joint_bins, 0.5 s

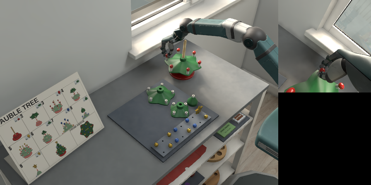R joints -2 49 60 39 9, 782 42 103, -9 10 -99, 99 -10 -10, 9, tips 14 35 124, 24 58 125, 6 60 125. Torso joints 585. Camera -146 1190 1195, 52 -52 -68, -71 -71 0

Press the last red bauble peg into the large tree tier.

128 130 130 124 128 0 128 129 127 128 127 128 128 127 128 128
